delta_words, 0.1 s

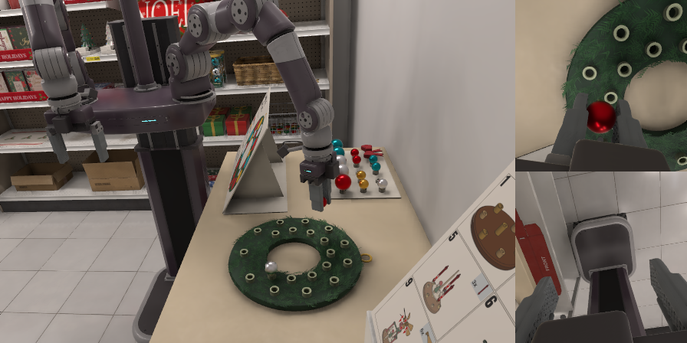R -458 355 830, 0 100 0, -100 0 9, 94. L 116 503 780, 5 100 -4, -61 0 -79, 28. Base. Camera 616, -4 46 89, 100 8 0

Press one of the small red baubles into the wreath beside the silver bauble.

R right 0 tipaway 0 L left 26 down 1 near 49 cw 6 close 28
